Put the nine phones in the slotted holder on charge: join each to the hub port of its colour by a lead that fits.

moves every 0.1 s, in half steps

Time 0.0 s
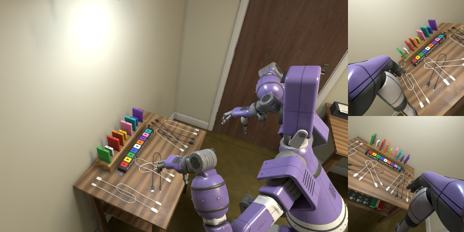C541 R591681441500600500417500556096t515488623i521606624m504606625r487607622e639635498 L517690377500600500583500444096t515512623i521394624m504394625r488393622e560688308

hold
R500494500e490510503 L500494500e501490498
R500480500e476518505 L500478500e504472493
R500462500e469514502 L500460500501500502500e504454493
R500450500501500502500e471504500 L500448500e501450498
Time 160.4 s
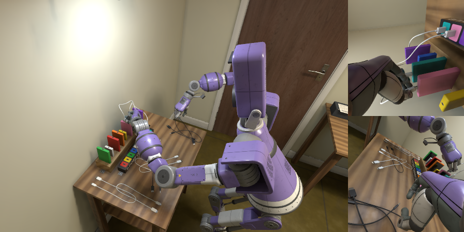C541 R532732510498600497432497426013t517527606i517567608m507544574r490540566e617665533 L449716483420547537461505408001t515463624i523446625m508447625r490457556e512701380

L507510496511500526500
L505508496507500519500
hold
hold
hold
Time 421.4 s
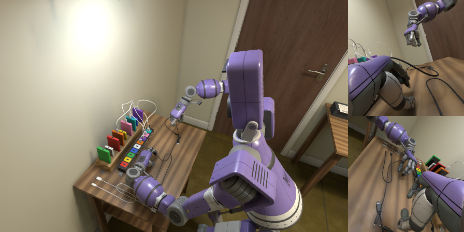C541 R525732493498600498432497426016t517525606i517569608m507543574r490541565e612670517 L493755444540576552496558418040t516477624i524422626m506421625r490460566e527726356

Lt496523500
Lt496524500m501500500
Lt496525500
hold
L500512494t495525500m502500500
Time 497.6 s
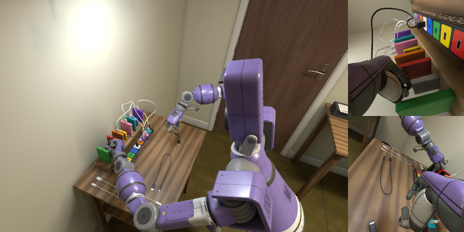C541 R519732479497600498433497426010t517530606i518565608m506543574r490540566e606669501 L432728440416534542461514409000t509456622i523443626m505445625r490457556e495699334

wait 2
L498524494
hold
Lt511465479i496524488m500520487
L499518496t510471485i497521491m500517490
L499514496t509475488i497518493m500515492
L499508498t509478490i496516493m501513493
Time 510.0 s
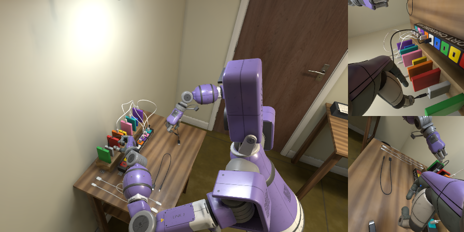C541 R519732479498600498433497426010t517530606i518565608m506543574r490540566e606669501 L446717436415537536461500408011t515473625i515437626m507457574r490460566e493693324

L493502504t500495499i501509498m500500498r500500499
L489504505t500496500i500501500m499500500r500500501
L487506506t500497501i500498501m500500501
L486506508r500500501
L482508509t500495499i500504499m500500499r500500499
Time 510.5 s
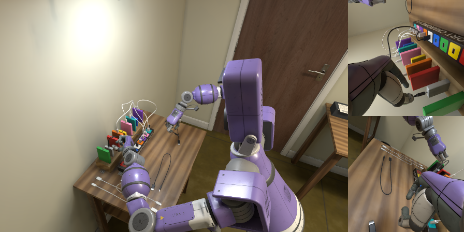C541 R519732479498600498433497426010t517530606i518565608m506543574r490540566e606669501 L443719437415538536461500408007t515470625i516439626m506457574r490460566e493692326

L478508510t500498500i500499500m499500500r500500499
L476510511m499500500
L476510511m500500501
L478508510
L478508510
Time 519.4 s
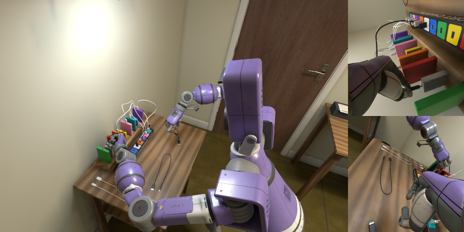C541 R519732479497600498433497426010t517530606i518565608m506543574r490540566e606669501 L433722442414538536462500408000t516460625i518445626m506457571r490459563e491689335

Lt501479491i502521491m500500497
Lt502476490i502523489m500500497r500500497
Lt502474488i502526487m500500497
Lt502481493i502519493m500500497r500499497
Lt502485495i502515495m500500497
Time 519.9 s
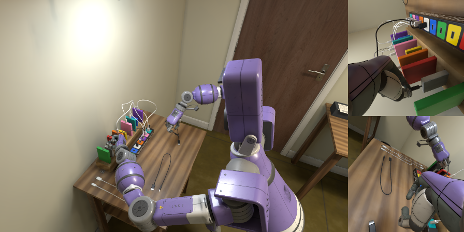C541 R519732479497600498433497426010t517530606i518565608m506543574r490540566e606669501 L433722442415538536462500408000t515460625i517446626m506456566r490459558e491689335

Lt502482493i502518493r500499498
Lt502477491i503520491m500499498r500499499
Lt502480493i503518493r500499499
Lt502482494i503516494m500499499
L498500501t502484494i503515494
Lt501492497i501507497m500501504r500501503
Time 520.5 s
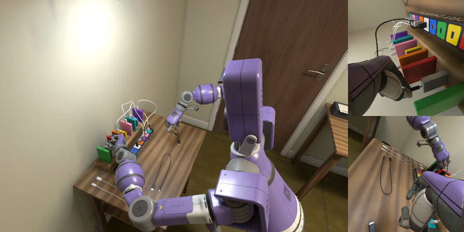C541 R519732479497600498433497426010t517530606i518565608m506543574r490540566e606669501 L433722442414538535462500408000t515461625i517446626m506455563r490457556e491689335

L498500501505500496500t500502499i499497499m500502508r500503507
L500502500518496491500t500507499i498493499m500501507r500503507
L499504498529492486500t501507499i499493499r500501506
L499508498532490483500t501506500m500500502r500500504
L497504497527492486500t500502500m500500502
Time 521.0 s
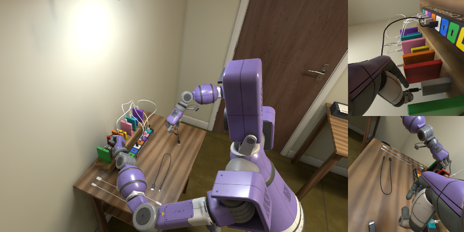C541 R519732479497600498433497426010t517530606i518565608m506543574r490540566e606669501 L433723441417540539468522408005t515468624i515439625m507457571r490460565e495698334

L498502499515496494500i500500501m500500502
Lm500500502
Lm500500502
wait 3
Lt500496500i500506499
hold
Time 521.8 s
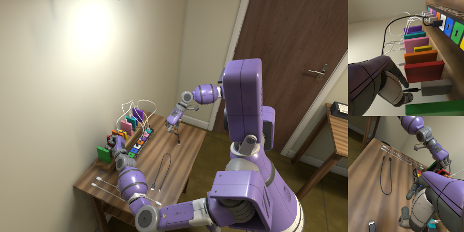C541 R519732479498600498433497426010t517530606i518565608m506543574r490540566e606669501 L433723441417539539469526408004t515467624i516440626m507457574r490460566e497701334

Lt500496500i501506500
Lt501500500i500502500
Lt501490497i502510496m500500499r500499499
Lt502481493i503519492m500500497r500500497
Lt502476491i504522490
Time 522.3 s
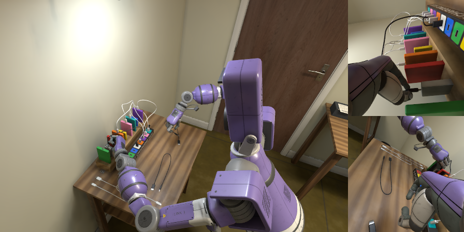C541 R519732479497600498433497426010t517530606i518565608m506543574r490540566e606669501 L433723441417539539469526409000t515464624i516446625m507457573r490460565e497701334

Lm500500497r500500497
Li504522490m500500497r500500497
Lm500500497r500500497
Lm500500497r500500497
Lt503476489i504525487m500500497r500499497
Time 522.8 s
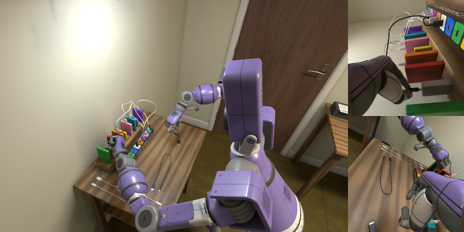C541 R519732479497600498433497426010t517530606i518565608m506543574r490540566e606669501 L433723441417539539469526409000t515462624i517445625m507457568r490460560e497701334

Lt503473487i505528485m500500497r500499497
Lt503471486i505529484m500500497
Lm500500497r500499498
Lt504471486i506530484m500499498
L498504499r500499499
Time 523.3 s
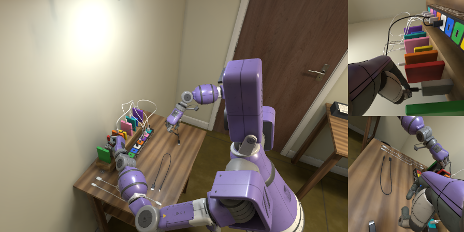C541 R519732479497600498433497426010t517530606i518565608m506543574r490540566e606669501 L433723441417539539469526409000t515461624i516445625m507456564r490458556e497701334

L497508497
L497510497
L499514496
L497518497
L497518497t504471486i506532483m500499499r500499500
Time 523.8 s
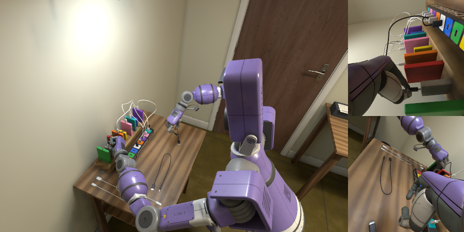C541 R519732479497600498433497426010t517530606i518565608m506543574r490540566e606669501 L433724441417538540468526409000t514460623i516444626m507455563r490458556e497702334

hold
hold
L498510499
hold
hold
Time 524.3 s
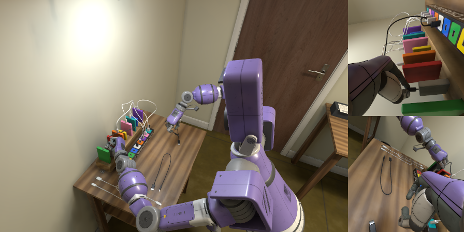C541 R519732479497600498433497426010t517530606i518565608m506543574r490540566e606669501 L433725441417539540469526409000t511459623i517444626m507454563r490457556e498702334

L498504499t504484494i503520492
L498500501t500499500i500502500
L498498501t500501500i499499500
Lt500502500i499499500
L501494502i500499499
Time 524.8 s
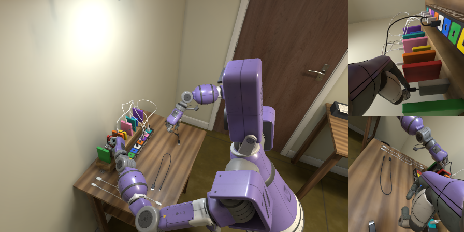C541 R519732479498600498433497426010t517530606i518565608m506543574r490540566e606669501 L432725441417539539469526408000t510461623i516441627m507455563r490457556e497702334

L502490501t500502499i500498499
L510488499499500502500t502506500i500495499m500500502r500501503
L519490493496502507500t503507501i499496499m500503505r500502506
L528492488493502510500t503505502i499498500m500502508r500503507
L534488486489502513500t502502501m500501504r500502506
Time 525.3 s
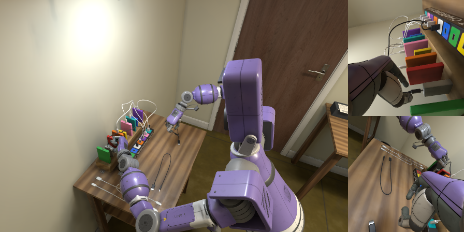C541 R519732479497600498433497426010t517530606i518565608m506543574r490540566e606669501 L437722439415536539467521408006t513468624i515437626m507457569r490460562e498703331

L543488484488502516500m500500502r500501504
L548486480486504518500t501500500i500501500m499500502
L547488481486504518500
L537488483489504513500m500500502r500500501
L523494492494502508500m500500502
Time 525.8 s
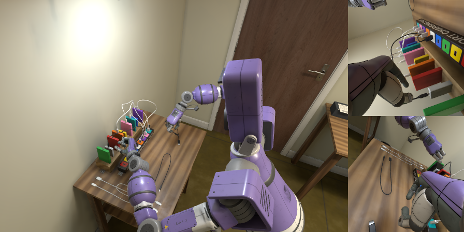C541 R519732479497600498433497426010t517530606i518565608m506543574r490540566e606669501 L447718435412529538462506408006t515468624i515437626m506457571r490460566e500704324

Lm500500502
Lm500500502
L500500500m500499502
hold
Lt500505501i500494501m500500505
Lt500518503i501480503m499496522
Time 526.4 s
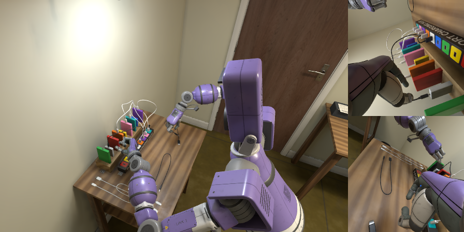C541 R519732479497600498433497426010t517530606i518565608m506543574r490540566e606669501 L448718435412528538462505408010t515471625i515434626m506457577r490460566e500705323

Lt500533501i503468501m497474543
Lt501537498i506466497m499446544
Lt501527496i506477496m500448527
Li505488497m503462507
Li503496499m502483500
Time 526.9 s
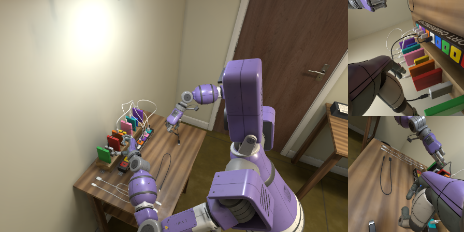C541 R519732479497600498433497426010t517530606i518565608m506543574r490540566e606669501 L448718435412528538462505408096t515511623i523395624m506398626r490460566e500705323

hold
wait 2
Lt500492502i500503501m500503500
L500500500501502502500t500486502i500508501m500508500
L498500501t500484501i500511501m500511500
Lt500488500i500512500m500511500
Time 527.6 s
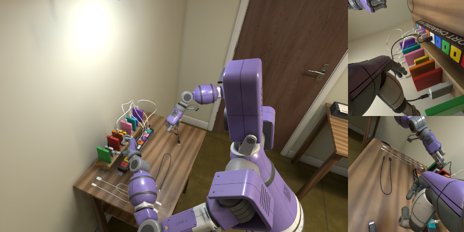C541 R519732479497600498433497426010t517530606i518565608m506543574r490540566e606669501 L448718435412527538461505408082t516499625i523403626m506401626r490460566e500705323

L498502501t499491500i500510500m500511500
L498502501t499489500i500511500m500512500
L496502501t500486500i500511500m500512500
L496502501i500510500m500512500
L497502503t500490500i500511500m500512500
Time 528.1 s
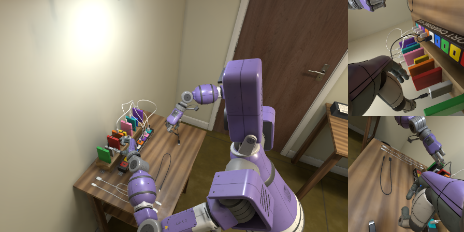C541 R519732479498600498433497426010t517530606i518565608m506543574r490540566e606669501 L447719435412527538461505408047t515482625i523420626m506420626r490460566e500704323

L497502503t500491500i500512500m500513500
L495502504t500490500i500513500m500513500
L492504502t500499500i500504500m500503500
L488504503t501494498i500504499m500504499r500500499
L487506506t500498500i500504500m500503500r500499500
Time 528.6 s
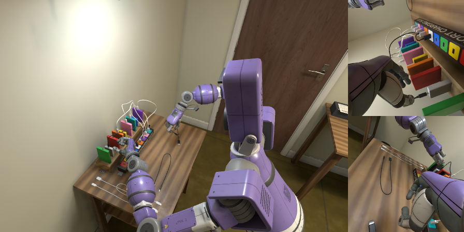C541 R519732479498600498433497426010t517530606i518565608m506543574r490540566e606669501 L445719436412527538461505408024t515473624i523433626m506433626r490460566e499704324

L486506508t500496500i500505500m500505500
L486506508t500498500m500504500r500500501
L483506507t500494499i500504499m500504499r500500499
L481508507t500499500i500501500m500501500r500501500
L481508507t500495499i500503499m500503499r500500499
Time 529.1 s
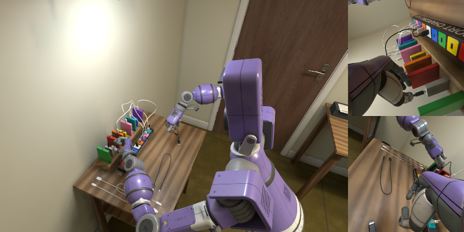C541 R519732479498600498433497426010t517530606i518565608m506543574r490540566e606669501 L442721437412527538461505408012t515467624i523439625m506439625r490460566e498703327

L481508507t500501500i500499500m500499500r500500501
L479508508
L477510508
L478510510
L480508510
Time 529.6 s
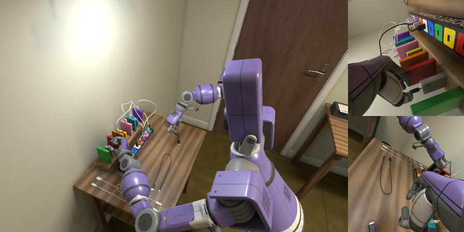C541 R519732479498600498433497426010t517530606i518565608m506543574r490540566e606669501 L436723440412527539461505408013t515467624i523439625m506439625r490460566e497702332

L483506507
L488506503
hold
L499500502
hold
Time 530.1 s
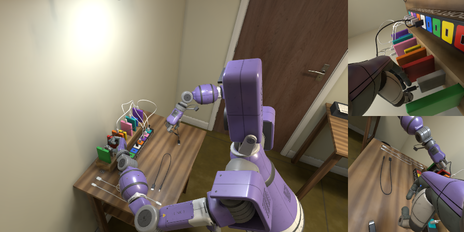C541 R519732479498600498433497426010t517530606i518565608m506543574r490540566e606669501 L433724441412527539461505408013t515467624i523439625m506438625r490460566e497701334

hold
hold
L498500499t500497500i500504500m500504500
hold
Li500504500m500505500
Lt500497500i500505500m500505500
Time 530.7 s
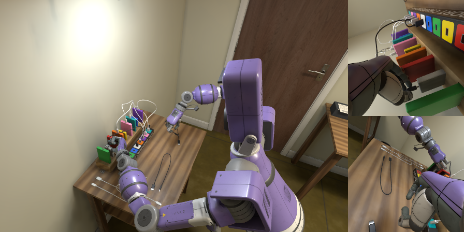C541 R519732479498600498433497426010t517530606i518565608m506543574r490540566e606669501 L433724441412527539461505408007t515465624i524442625m506442625r490460566e496700334

Lm500505500
Lt500502500i500502500m500505500
Lt500496499i499502499m500501499r500500499
Lt501487496i499505498m500504497r500500497
Lt502478492i498508496m499506495
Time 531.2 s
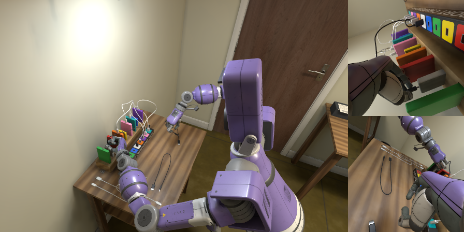C541 R519732479498600498433497426010t517530606i518565608m506543574r490540566e606669501 L433724441412527538461505408004t515464624i523445625m506446625r490460565e496700334

Lt502479492i498511496m499509495r500500497
Lr500500497
Lr500500497
Lm499510496r500500497
Lr500500497
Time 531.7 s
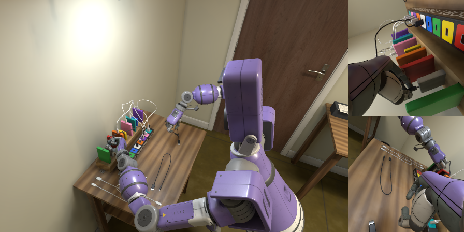C541 R519732479497600498433497426010t517530606i518565608m506543574r490540566e606669501 L433724441412527538461505408002t515463624i524445625m506446625r490460560e496700334

hold
Lt502480492m500510495r500499498
hold
L500502500t504471486i496515493m499514492r500499498
L500506500t504469485i496516493m499515492r500499499
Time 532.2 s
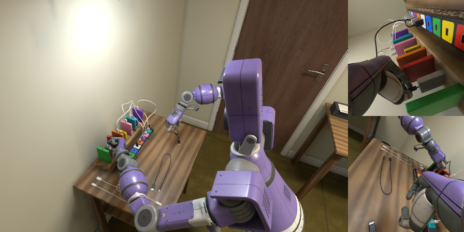C541 R519732479497600498433497426010t517530606i518565608m506543574r490540566e606669501 L433724441412527539461505408001t515462624i522446625m509447625r490458557e496700334

L500510500t504468484i497517492m497515491r500499499
L498512499r500499499
L498514499
L496520495t505467484i493515493m496516491
L498522494i492514494
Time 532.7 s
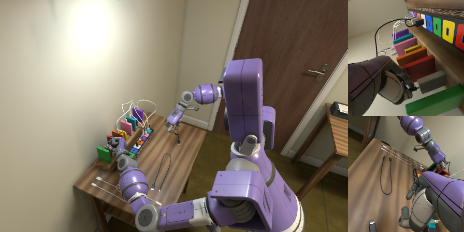C541 R519732479497600498433497426010t517530606i518565608m506543574r490540566e606669501 L433725441412526539461506408001t514463624i527448625m509447625r490457556e497701334

hold
hold
Li495516493
hold
hold
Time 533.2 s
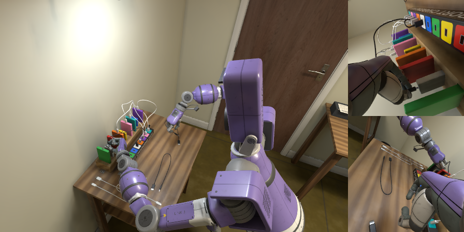C541 R519732479497600498433497426010t517530606i518565608m506543574r490540566e606669501 L433725441412526539461506408001t513463624i521447625m508447625r490457556e497702334

hold
R498500501
L497518497t508459477i498522489m497520488
L497520497t508457475i498523488
L497522497m497521487
L496524495
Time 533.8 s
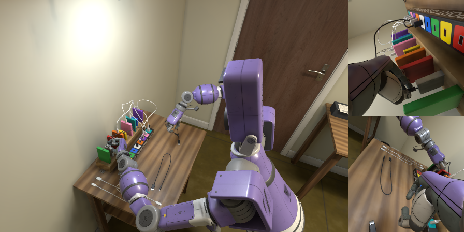C541 R519732479497600498433497426010t517530606i518565608m506543574r490540566e606669501 L433725441412526539461506408000t512462624i523447625m506447625r490457556e497702334

L496524495
L496526495
hold
L496526493495498497500
hold
hold
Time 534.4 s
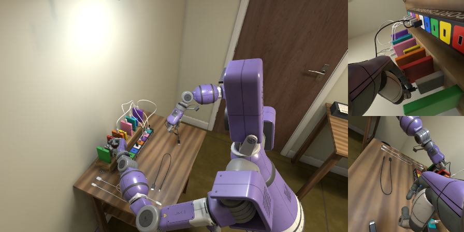C541 R519732479497600498433497426010t517530606i518565608m506543574r490540566e606669501 L433726441412526539461506408000t512462624i523447625m506447625r490457556e497702334

L494528493497498497500t509457474i495523488m498522486
L494530493499498496500m498523486
L493532491501498496500
L493534491t510456474
L493534491499498496500
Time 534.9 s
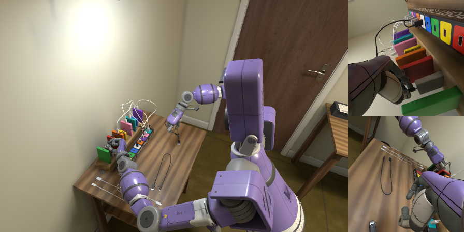C541 R519732479497600498433496426010t517530606i518565608m506543574r490540566e606669501 L433726441412525540461509408000t511462624i524447625m506446625r490457556e498703335

hold
hold
hold
hold
hold
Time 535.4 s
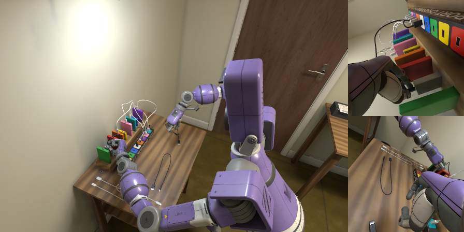C541 R519732479497600498433497426010t517530606i518565608m506543574r490540566e606669501 L433727441412526540461510409000t512462624i524447626m506446626r490457556e499704334

hold
L496526493
L496526493495498497500
hold
L496524495t509459477i494522489m498522487r500500501
L497516497t506475489i497512494m499512493r500501504
L498508499t504496498i499498499m500498498r500502508
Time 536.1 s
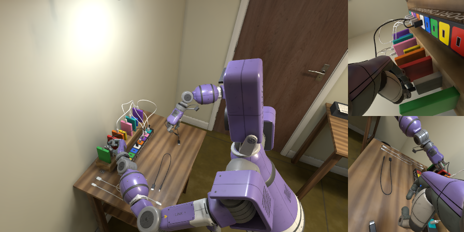C541 R519732479497600498433497426010t517530606i518565608m506543574r490540566e606669501 L433727441412526540461510408001t512462624i524446626m506446626r490458557e498703334

L498502501t503506501i500492500m500493500r500500507
L500500500t503507501i500493500m501493500r500501506
Lt502507501i500494500m501493500
L507498502i500498500m501494500
L517496495m502495500
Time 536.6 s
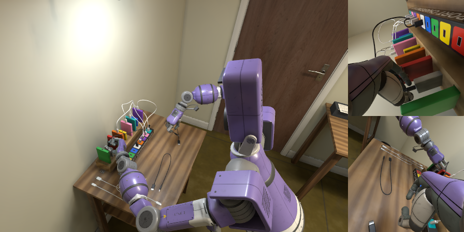C541 R519732479497600498433497426010t517530606i518565608m506543574r490540566e606669501 L433726440412528539462509408014t516468624i524438625m506439624r490460566e498703334

L525492487i500501500
L527484478t500499500m501497501
L527468470m500499501
L529452456m499502500
L544444448t499499500m499503500
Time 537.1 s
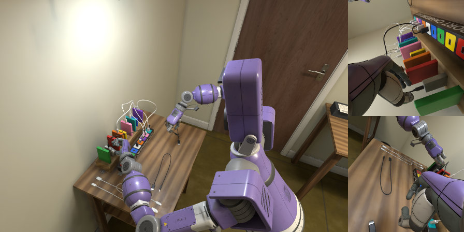C541 R519732479497600498433496426010t517530606i518565608m506543574r490540566e606669501 L440720434412527539462508408016t516468624i524438625m507436625r490460566e498703324

L565448444
L584460443
L590476442m500501500
L592492443
L587504447
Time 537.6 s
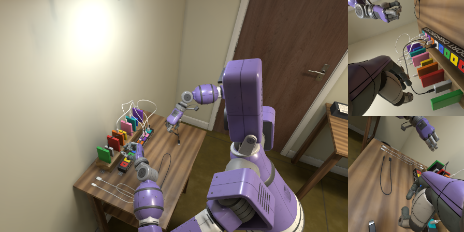C541 R519732479497600498433496426010t517530606i518565608m506543574r490540566e606669501 L460711419412528539462508408014t515468624i524438625m506439625r490460566e505704306

L576510454
L559512465
L538508479
L518504491
hold
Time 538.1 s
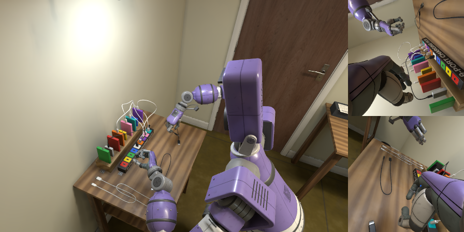C541 R519732479497600498433497426010t517530606i518565608m506543574r490540566e606669501 L474713412412527539462508408014t515468624i524438625m506439625r490460566e513707297

hold
hold
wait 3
R502504499500490500500t500497500i500502500e490496501 L503506489492502500500t500502500i500498500m500498500
R504508499500478500500 L506514477482504501500t500503500i500497500m500497500
R506510498500462500500 L510522462469508502500
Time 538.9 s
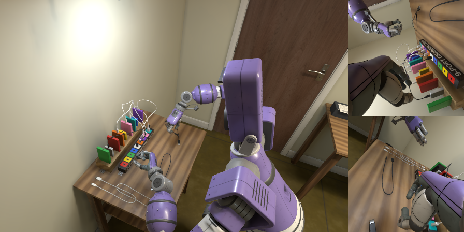C541 R519733479498600498438497422013t517528606i518566608m506543574r490540566e604668501 L474714410413529539460503408017t515469624i524437625m506437625r490460566e512704295

R508514498499452498500 L515528450459510503500
R510516497499444498500 L517530441453512503500
R510518497500440500500 L520532438449514502500
R510518497500438500500 L519532441451514501500
R510518497500438500500e444510493 L516530446454512500500
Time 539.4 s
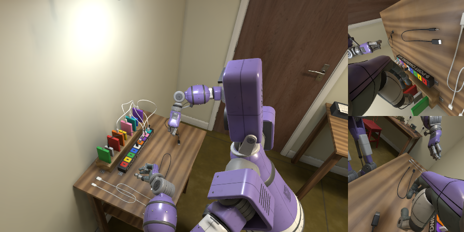C541 R522737479499600496482496402014t518527606i518567608m506543574r490540566e593673500 L479722395415541534451467419020t515471625i524436625m506436625r490460566e508688287

R510518497500438500500e448506492 L513526457463508502500
R510518499502440499500 L510518470473506501500
R512520499502438499500 L506510484485504500500
R510516497500438500500
R510518497500440500500
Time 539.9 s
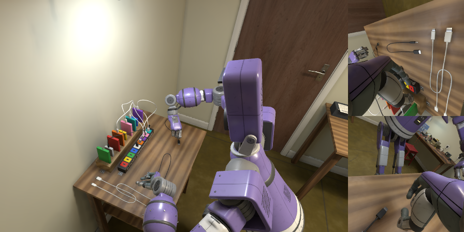C541 R525741478501600496535496406014t518527606i518567608m506543574r490540566e581675498 L481726388417547529448451430020t515471625i524436625m506436625r490460566e507684286

R510518497502438499500
R510518497502438499500e461502486
R510518497502438499500e463500487
R510518497502438499500e468500488
R510518497500440500500
